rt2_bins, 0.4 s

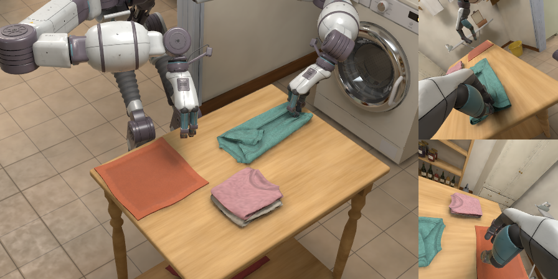R 693 -159 926, 0 -1 -100, 95 -31 1, 30, tips 21 33 154, 30 83 155, 6 84 155. L 656 271 822, 1 -5 -100, -20 98 -5, 0, tips 22 -49 155, 31 -64 155, 6 -73 154. Base. Camera 1913 -742 2073, -66 36 -66, 45 89 3

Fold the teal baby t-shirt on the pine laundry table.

0 128 128 128 128 128 128 190 128 128 128 128 128 128 128 128 128 128 128 127 128 128 128 255 131 103 115 126 145 119 129 138 124 128 128 128
